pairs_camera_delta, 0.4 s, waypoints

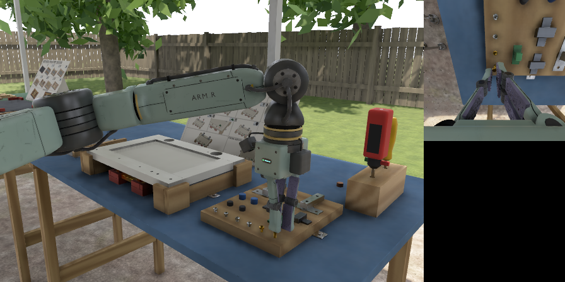R 118 141 642, 0 97 25, 70 -18 69, 8. Base. Camera 360, 0 -97 -26

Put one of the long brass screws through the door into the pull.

position x=-24 y=-35 z=+14 rotation rx=+0.0 ry=+0.0 rz=+0.1 grip=-8 | base forward=+0 left=+0 turn_left=+0.0
